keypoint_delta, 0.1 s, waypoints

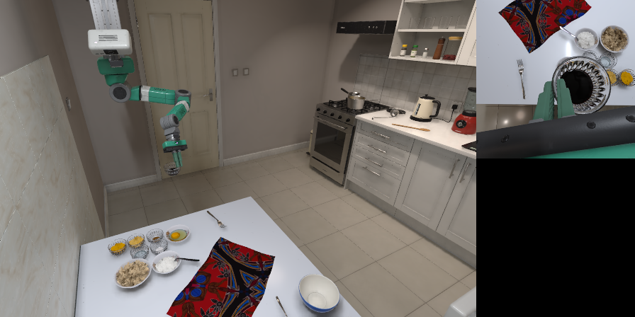R -299 604 1150, 23 82 -52, -79 -16 -60, 7. Base. Camera 958, 0 44 90, 100 1 0

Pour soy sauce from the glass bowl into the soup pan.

R540470526506499503519501508
